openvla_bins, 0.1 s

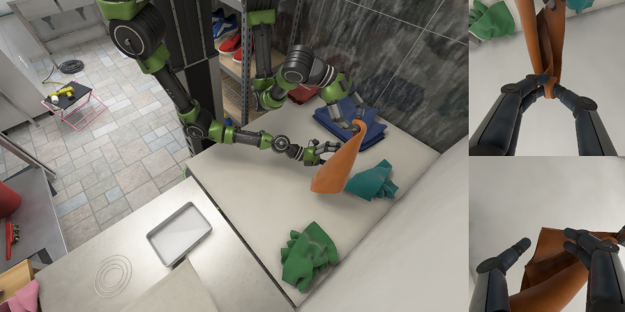R 393 2 793, 78 1 -63, -47 -66 -58, 50, tips 0 -34 145, 12 33 146, -12 33 147. L 340 -88 620, 49 86 14, 87 -50 2, 0, tips 0 8 145, 12 -4 147, -12 -6 148. Base. Camera 1710, -2 -57 -82

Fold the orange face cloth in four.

128 127 127 128 128 128 102 128 128 128 128 128 128 128 128 128 128 128 128 128 128 128 0 128 128 128 128 128 128 128 128 128 128 128 128
